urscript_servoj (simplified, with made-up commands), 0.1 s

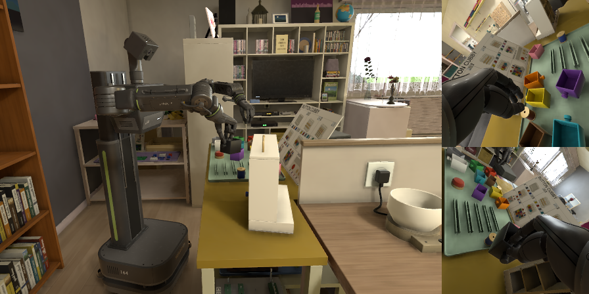R joints 105 60 -104 76 130 -61 -52, 584 -305 969, 6 10 -99, 51 85 11, 0, tips 13 34 104, 20 44 106, 5 45 105, -9 36 47, -18 35 43. L joints 102 53 -100 101 90 -43 9, 582 160 953, 11 -9 -99, -76 64 -14, 6, tips 12 -31 104, 20 -48 105, 5 -49 105, -8 -34 55, -18 -33 50. Torso joints 624. Base. Camera 805 -1180 1200, -25 93 -27, 97 26 -2
right: servoj([1.8372, 1.0459, -1.8089, 1.3334, 2.2716, -1.0690, -0.9051])
right: rq_move(255)
right: set_thumb([0.013, 0.034, 0.104])
right: set_index([0.020, 0.044, 0.106])
right: set_middle([0.005, 0.045, 0.105])
right: set_ring([-0.009, 0.036, 0.047])
right: set_little([-0.018, 0.035, 0.043])
left: servoj([1.7790, 0.9310, -1.7501, 1.7560, 1.5708, -0.7504, 0.1646])
left: rq_move(238)
left: set_thumb([0.012, -0.031, 0.104])
left: set_index([0.020, -0.048, 0.105])
left: set_middle([0.005, -0.049, 0.105])
left: set_ring([-0.008, -0.034, 0.055])
left: set_little([-0.018, -0.033, 0.050])
set_torso([0.624])
set_base([0.000, 0.000, 0.0000])

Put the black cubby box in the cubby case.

right: servoj([1.8325, 1.0999, -1.8610, 1.4192, 2.1583, -0.8974, -0.7044])
right: set_thumb([0.015, 0.048, 0.099])
right: set_index([0.018, 0.036, 0.102])
right: set_middle([0.004, 0.039, 0.101])
left: rq_move(239)
left: set_thumb([0.012, -0.030, 0.104])
